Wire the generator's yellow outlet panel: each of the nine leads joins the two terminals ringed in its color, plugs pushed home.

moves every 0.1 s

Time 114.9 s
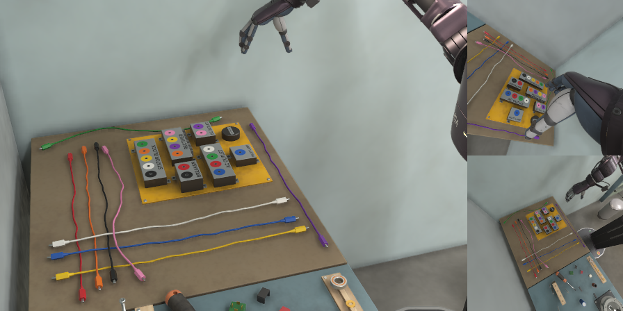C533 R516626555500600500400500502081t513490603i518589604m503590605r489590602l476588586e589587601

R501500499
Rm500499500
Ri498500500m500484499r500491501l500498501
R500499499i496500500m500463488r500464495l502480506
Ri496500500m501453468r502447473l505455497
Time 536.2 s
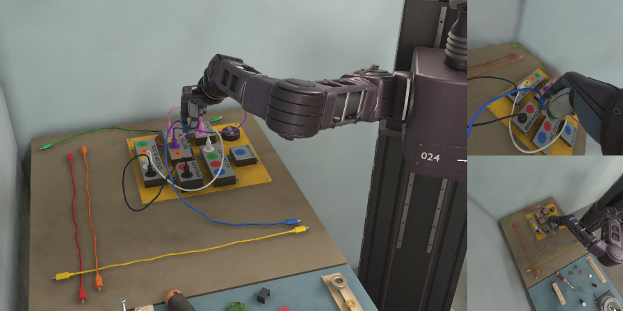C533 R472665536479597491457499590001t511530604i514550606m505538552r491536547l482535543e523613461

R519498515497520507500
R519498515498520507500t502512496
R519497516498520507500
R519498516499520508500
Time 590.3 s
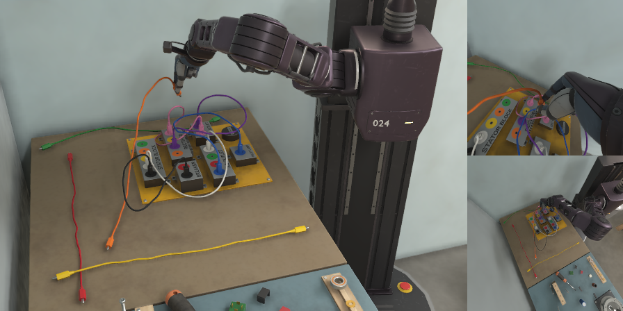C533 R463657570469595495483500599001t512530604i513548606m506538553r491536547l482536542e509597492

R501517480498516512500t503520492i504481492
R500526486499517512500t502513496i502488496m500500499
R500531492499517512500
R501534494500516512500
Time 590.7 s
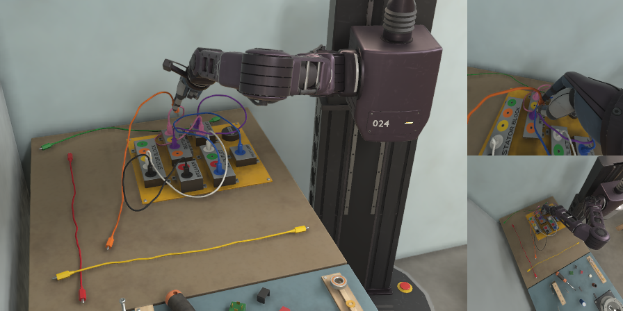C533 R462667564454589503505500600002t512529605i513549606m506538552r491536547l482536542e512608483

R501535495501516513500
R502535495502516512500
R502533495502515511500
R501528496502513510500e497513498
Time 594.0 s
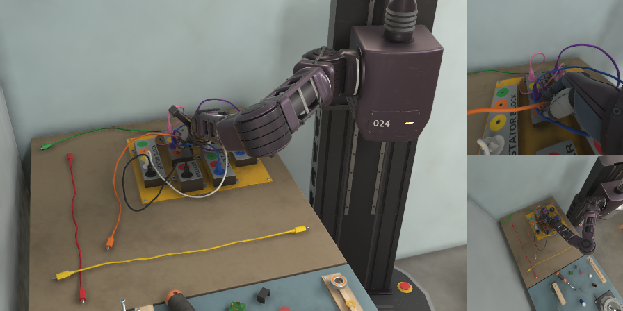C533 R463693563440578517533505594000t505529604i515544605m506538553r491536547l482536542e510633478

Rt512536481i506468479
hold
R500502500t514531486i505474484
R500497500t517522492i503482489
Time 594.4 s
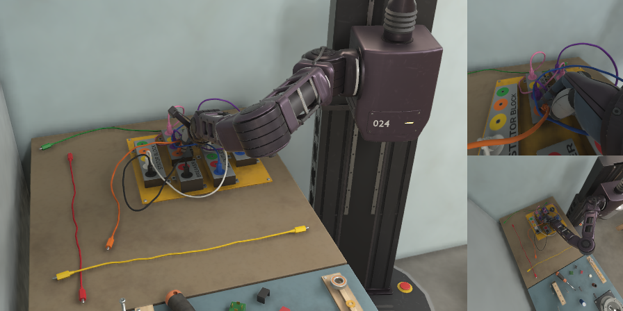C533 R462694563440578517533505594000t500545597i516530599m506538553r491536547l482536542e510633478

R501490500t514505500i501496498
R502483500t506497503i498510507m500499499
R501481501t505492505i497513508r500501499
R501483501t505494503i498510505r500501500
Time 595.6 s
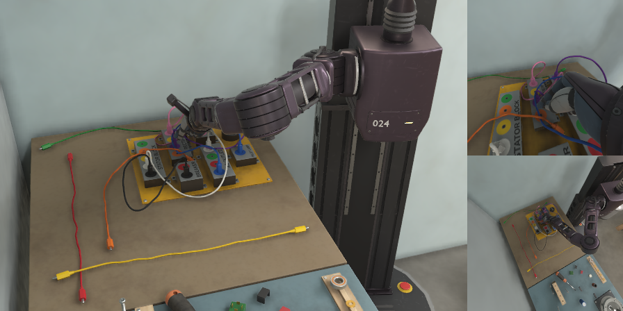C533 R462687563440578517533505594000t507542603i516534602m505537562r491534555l482533550e510624479

Rt506502499i500497499m500500499r500500499l500500499
Rt507506498i501494497m500500497r500500497l501500498
Rt506494502i499509503
Rt506494503i498510504m501500500r500500499l500501499
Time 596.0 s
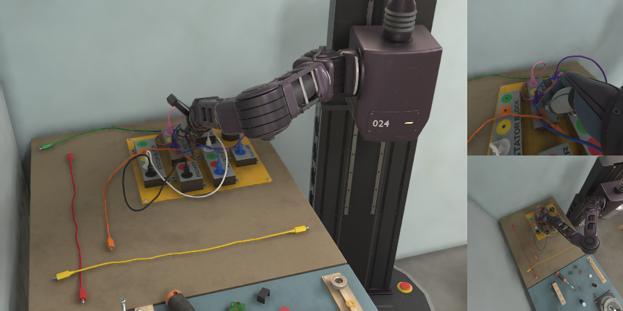C533 R462687563440578517533505594000t507542602i516533601m505537560r491534553l483533548e510624479

Rr500500501l500500501
R501498501500500499500t505494503i499510503m500500501l500500501
R501494501499499498500t505489503i499513504m500500501r500500502l500500501
R500488500498499495500t505484503i499518503m500500501l500500501
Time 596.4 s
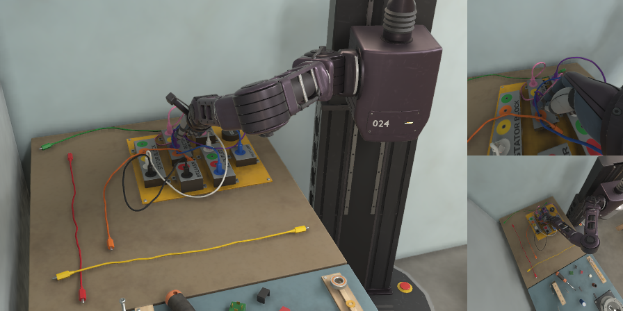C533 R462685563442580516532505594000t507538603i515538604m505537561r491534555l482533549e510622480

R498478500497497491500t505483502i498519502m500500502
R496469500497496488500i499515500
R496462501497495485500i499506499
R497459500497495482500e502494501
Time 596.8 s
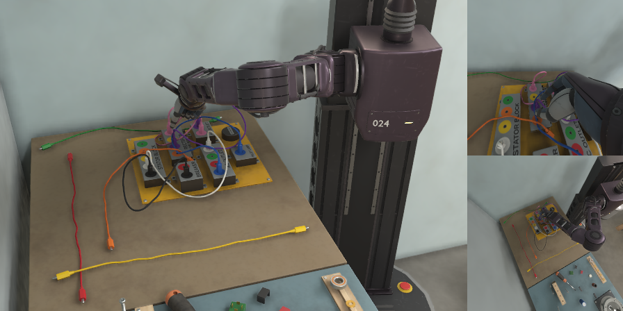C533 R461674562456589509528504596011t511523605i514556605m505537563r491534555l482533550e510613482

R497458500497495482500t501500499e497489507
R496462500497495482500i499500500e493488510
R495471500497495482500t501500500e489490511
R494486499497495482500e485495512
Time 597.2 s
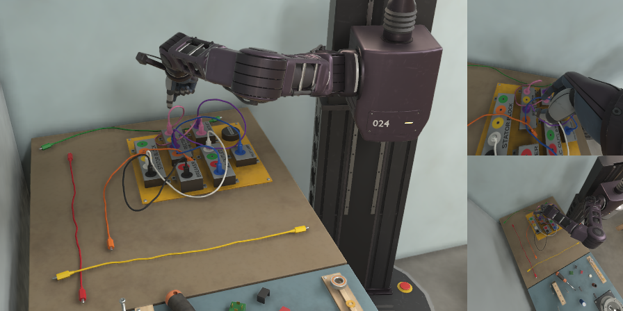C533 R460661562478598503523502597011t512523604i513556605m505537563r491534555l482533550e509609485

R493504499498495482500e481502512
R491521498498495482500e478509512
R491535498498495482500e476516511
R492543498498495483500e476519511
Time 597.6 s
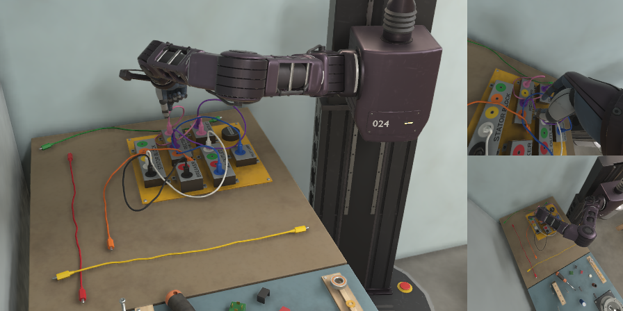C533 R457670561503600500516500599011t512523605i513556605m505537563r491534555l482533550e501611489

R493545498499495486500
R495539498499496489500
R497527499499497493500
R499515499499498496500
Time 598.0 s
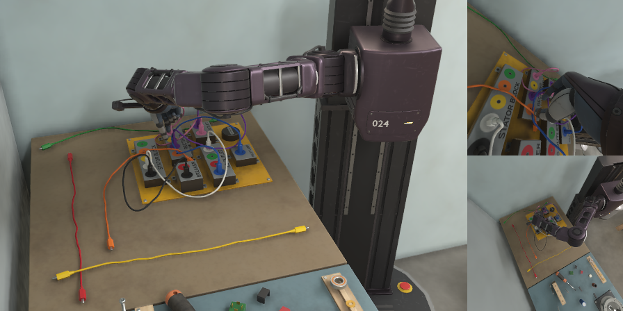C533 R456683561516599499512499599011t512523605i513556605m505537563r491534555l482533550e494619492

R500506500500499498500
hold
R501500500
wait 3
R501499500
R501499499
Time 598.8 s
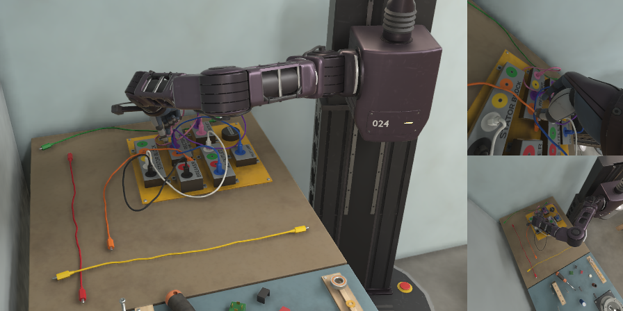C533 R455684561518598499511499599011t512523605i513556605m505537563r491534555l482533550e493620493

hold
hold
hold
R500503501
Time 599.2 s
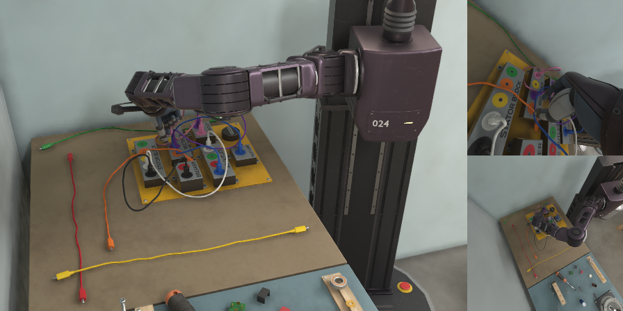C533 R455684560518598499511499599011t512523605i513556605m505537563r491534555l482533550e494620493

R500508501
R501514501
R501519500500500501500e495507503
R501519500
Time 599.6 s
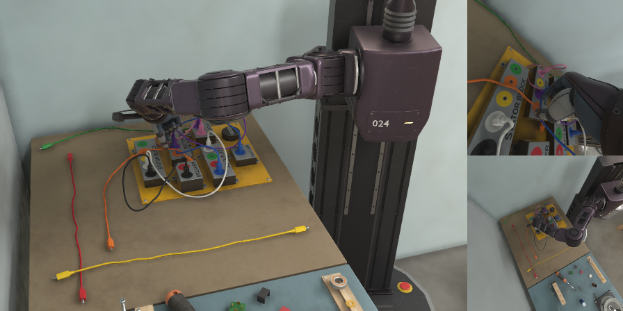C533 R455690560517598499511499599011t512523605i513556605m505537563r491534555l482533550e492623493

R501516500
R501511500
R501507500
hold
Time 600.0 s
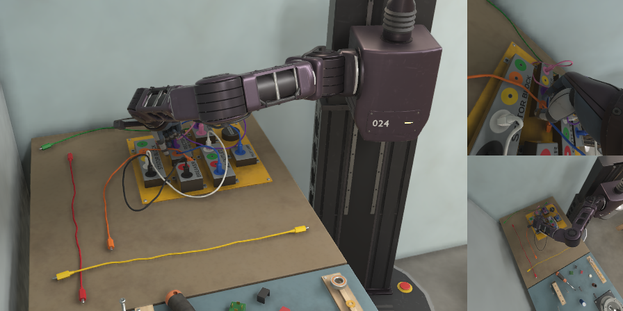C533 R455694560517599500511499599011t512523605i513556605m505537563r491534555l482533550e491625493

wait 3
R501500500
R501501500
hold
hold
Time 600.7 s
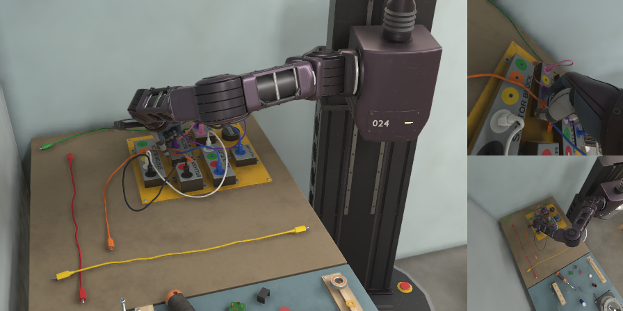C533 R455695560517599500511499599011t512523605i513556605m505537563r491534555l482533550e491625493

hold
R501500500
hold
R501501500
hold
hold
R501500500
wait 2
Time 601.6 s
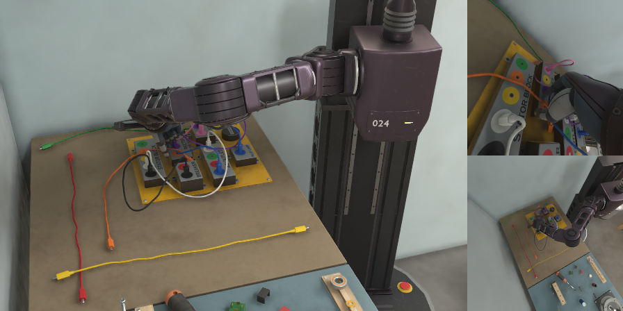C533 R455696560517599500511499599011t512523605i513556605m505537563r491534555l482533550e491626493

Rt500506500i500497501
hold
Rt500506500i500495500
Rt500506500i501493500
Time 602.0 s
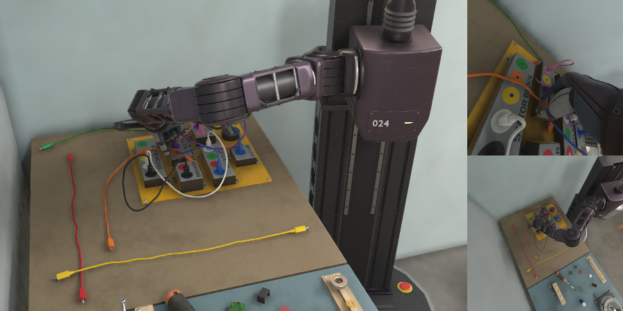C533 R455696560517599500511499599003t512529605i513551606m505537563r491534555l482533550e491626493

Rt500505500i501493500
Rt500506500i501493500
Rt500504499
Rt501507498i501492498m500500499
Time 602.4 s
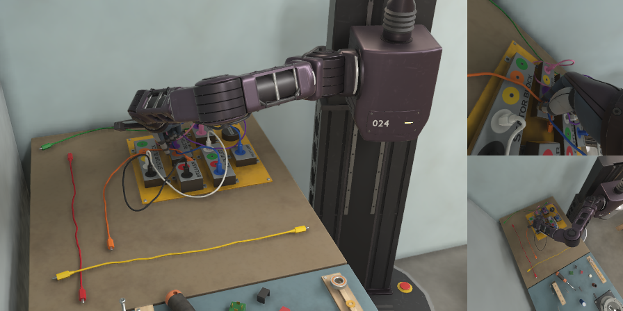C533 R455696560517599500511499599000t513534605i514545606m505537563r491534555l482533550e491626493

Rt501512496i502488495m500500497r500500498l501500498
Rt501513496i502487495
Rm500500497r500500497
Rm500500497l501500498
Rr500500498
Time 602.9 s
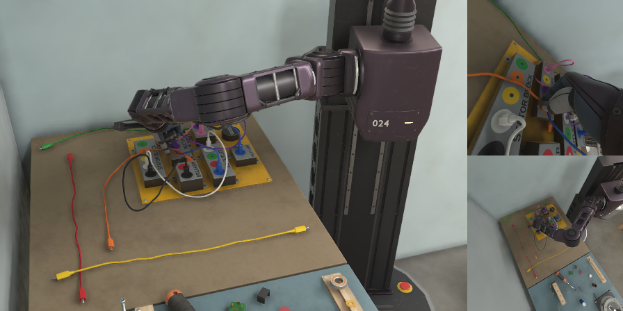C533 R455696560517599500511499599000t513536605i514544606m505537558r492534552l483533547e491626493

Rt501514494i503485493m500500497r500500498l500500498
R501497500t502520491i504479490r500500498l500500498
R501494500t502521490i504478489m500500498r500500498
R500489500500499500500m500500498r500500498l500501498
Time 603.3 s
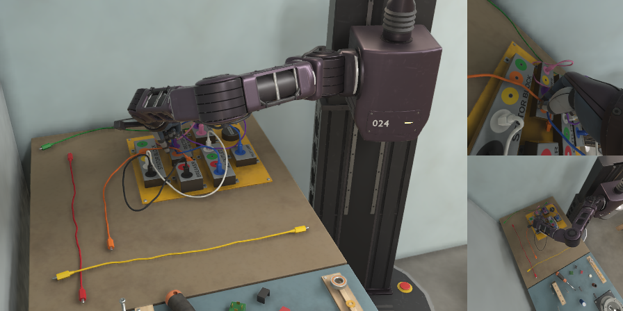C533 R455694560517599500511499599000t513537604i514544606m505537555r492533550l482533545e491625493

R499483501500498500500m500500498r500501498
R496478501500494500500m500500498
R493474501500490500500m500501498r500501499l500501499e504483501
R489472501500485500500r500501499
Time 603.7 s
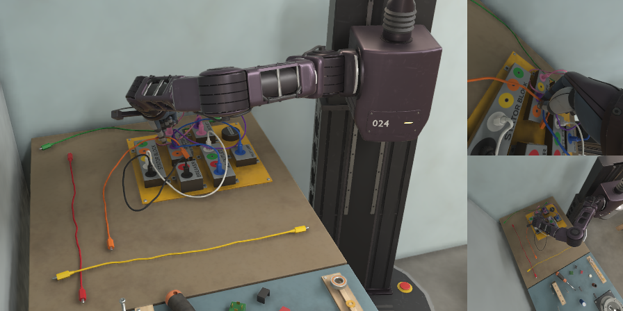C533 R453687561517599501504499600000t513537604i514544606m505537553r492534548l482534544e493621493

R486471501500482500500
R485471502500481500500r500501499e505485501
R484471502500480500500e505486501
R483473502500480500500r500501499
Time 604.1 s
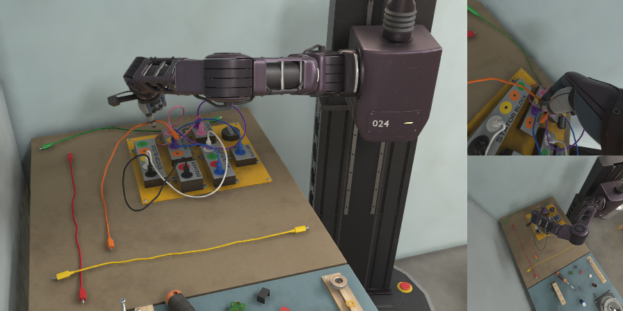C533 R448676561517598505479499598000t513537604i514544606m505538552r492535547l482535543e495614493

R482477501500479501500l500501500
R481486502500480501500
R480495502501480500500
R478503502501480500500
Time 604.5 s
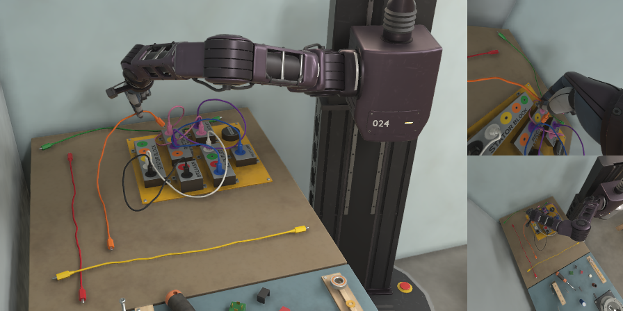C533 R440670562515598509454499589000t513537604i514544606m505538552r492536547l482535543e495607497

R477508502500479500500
R476509502500479501500
R477509502500480501500
R477509502500480501500
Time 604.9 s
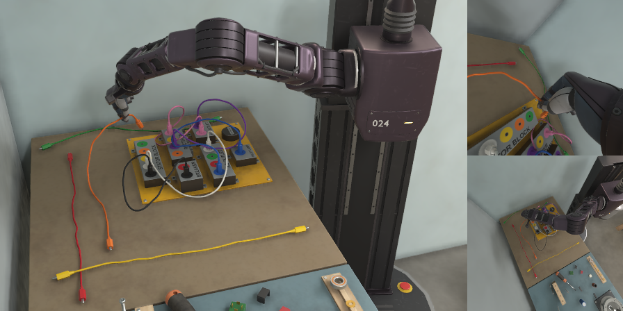C533 R429674563511598514429499570000t513537604i514544606m505538552r492536547l482535543e492603505

R477510502500480500500
R476512503500480500500
R477513502500480501500
R478518502500481501500
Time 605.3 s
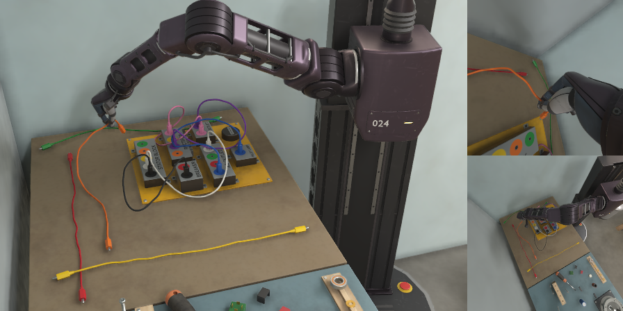C533 R420679564507598516413499549000t513537604i514544606m505538552r492536547l482535543e486599517

R480522502500483501500e483506533
R482527501500486500500e483513529
R484528498500488500500e484515526
R488527494499491500500e486516519
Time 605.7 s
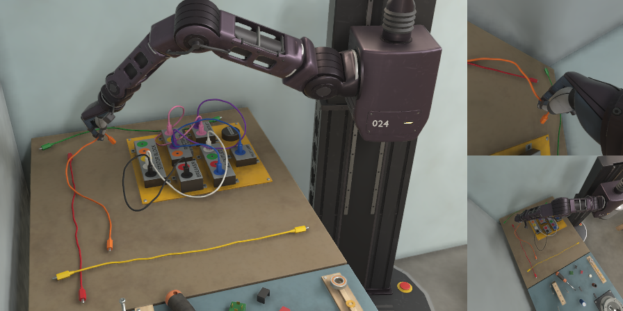C533 R413688565505598517406499533000t513537604i514544606m505538552r492536547l482535543e480602529

R491524491499494501500
R495521489
R497519487
R497517487
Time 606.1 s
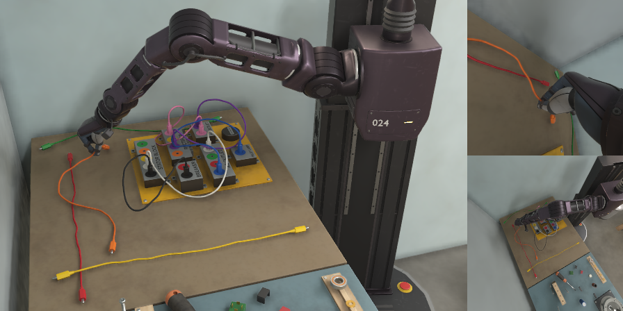C533 R410697561504599517404499528000t513537604i514544606m505538552r492536547l482535543e477608530

R497516487
R498513488500500500500
R499510491
R499506494
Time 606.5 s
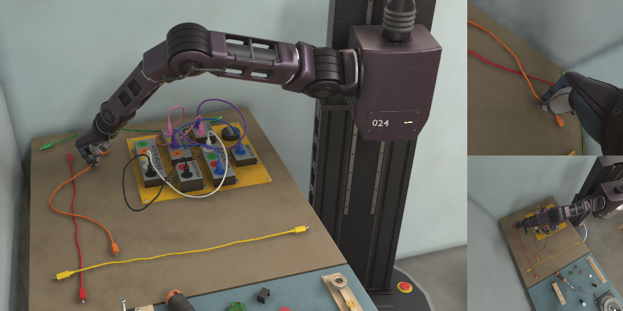C533 R408702556504598517404499528000t513537604i514544606m505538552r492536547l482535543e476614526

R500503496
R501501498
hold
hold
hold
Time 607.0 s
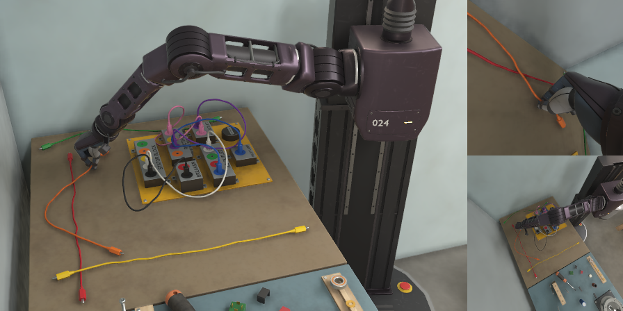C533 R408703555504599517404499528000t513537604i514544606m505538552r492536547l482535543e476615525

Rt501513494i502485493m500499502r500499501l500500501
Rt500498498i500499498m500499505r500498505l501498504
Rt499489500i498510500m500498507r500497506
Rt499487501i497512500m500500505r500499506l500499503
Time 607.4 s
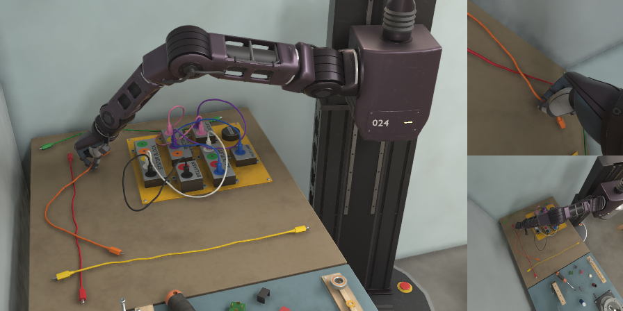C533 R408703555504599517404499528000t513534603i514545605m505537557r492534551l482534546e476615525

Rt500489501m500500505
Rt500495500i499504500m500500503r500501503l500500501
Rt500499500m500500502l501499503
hold
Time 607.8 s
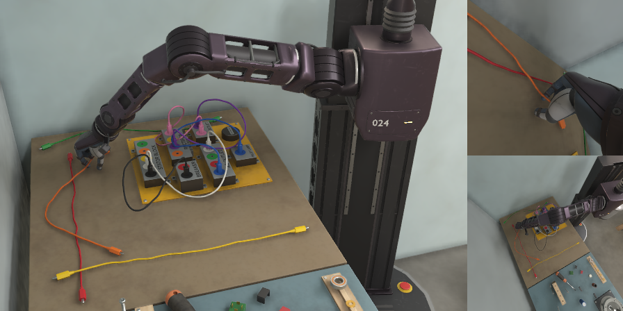C533 R408703555504599517404499528009t513524604i513555605m505537562r492534555l482534548e476615525

Rl500500501
Rl500500501
R501498500
R501495500
R501486500
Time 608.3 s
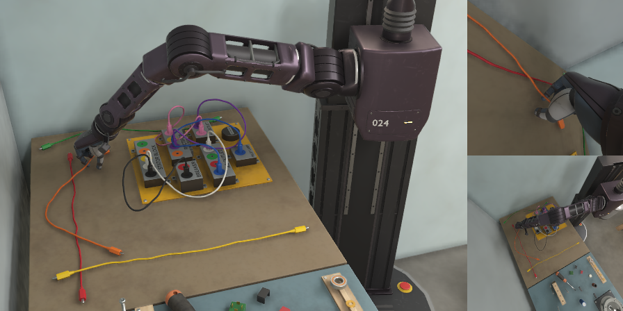C533 R408702556504599517404499528009t512524605i513555605m506537562r492534556l482533550e476615525

R502476500
R502466499
R502463499
R501469500
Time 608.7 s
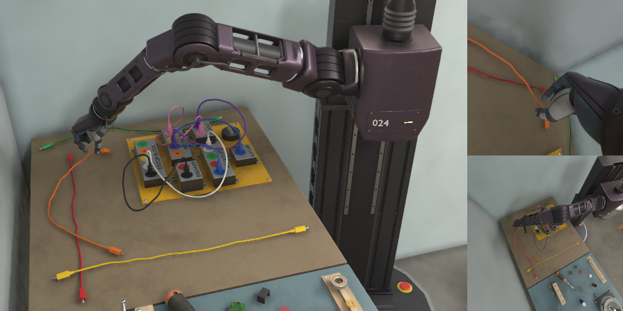C533 R408690555503599517404499528009t512524605i513555605m506537562r492534556l482533550e479608523

R501478500
R501488500
R501495500
hold
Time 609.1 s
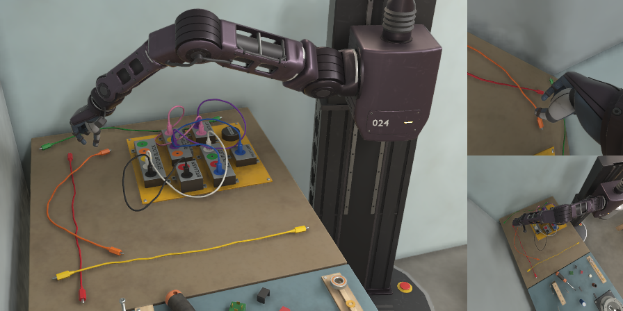C533 R408686556504599517404499528009t512524605i513555605m506537562r492534556l482533550e481605521

hold
hold
hold
hold
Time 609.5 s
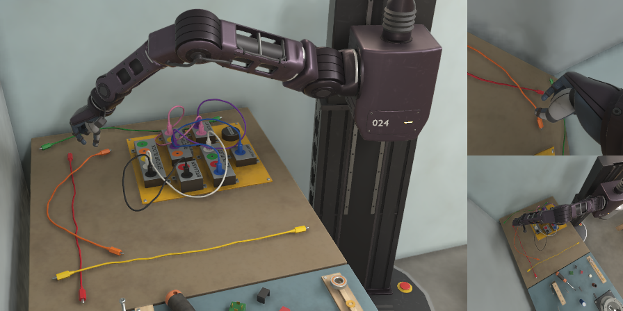C533 R408686556504599517404499528009t512524605i513555605m506537562r492534556l482533550e481605521

hold
hold
R501495500t500499500i500501500
R501488500
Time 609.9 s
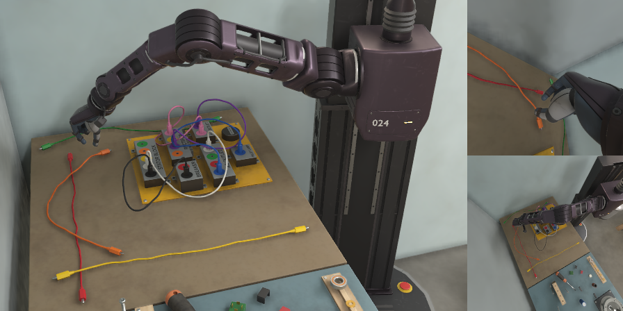C533 R408685556504599517404499528010t512524605i513555605m506537562r492534556l482533550e481605521

R501475500
R502463500e510486496
R502453499e513482495
R502448500e513483494
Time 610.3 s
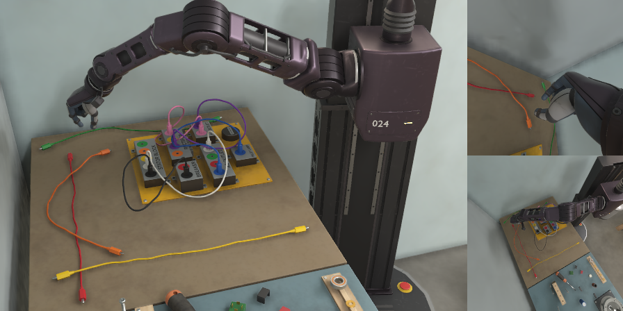C533 R408671555503599517404499528010t512523605i513555605m505537562r492534556l482533550e485600520

R501449499e512486494
R501455500e509489496
R501467500e506493498
R501479500e503496499
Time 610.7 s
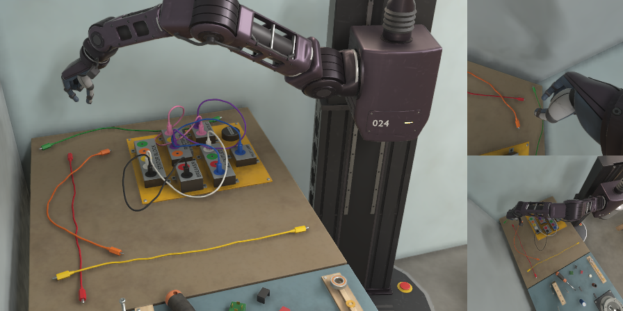C533 R408655556504599517404499528010t512523605i513555605m505537562r492534556l482533550e489594518

hold
hold
R501499500
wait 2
B498503505
